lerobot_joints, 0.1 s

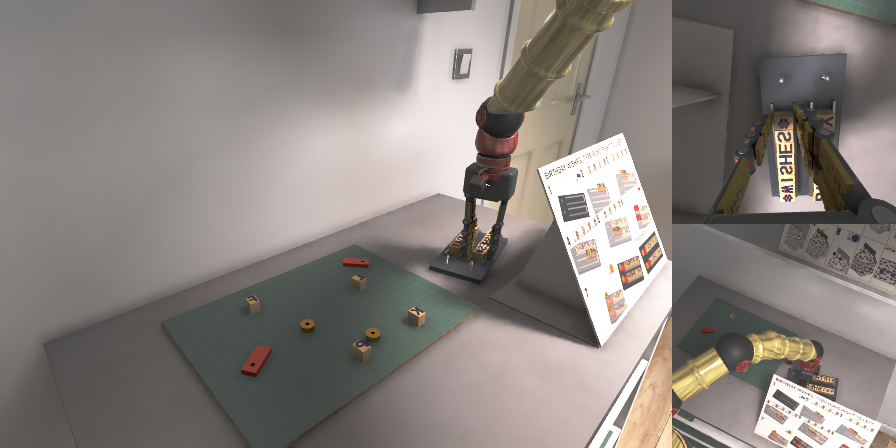R joints 40 42 25 69 0 44 45, 566 -448 45, 0 0 -100, 100 9 0, 34. Torso joints 244. Base. Camera 307 345 445, 59 -70 -40, -77 -64 -1
{"j1.pos": 39.9, "j2.pos": 42.1, "j3.pos": 24.7, "j4.pos": 68.5, "j5.pos": -0.1, "j6.pos": 44.3, "j7.pos": 45.0, "grip.pos": 25, "t1.pos": 244.3, "forward.pos": 0.0, "left.pos": 0.0, "turn_left.pos": 0.0}

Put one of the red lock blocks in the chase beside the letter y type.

{"j1.pos": 39.9, "j2.pos": 41.6, "j3.pos": 24.6, "j4.pos": 68.8, "j5.pos": -0.1, "j6.pos": 44.7, "j7.pos": 45.0, "grip.pos": 25, "t1.pos": 244.3, "forward.pos": 0.2, "left.pos": 0.1, "turn_left.pos": 0.0}
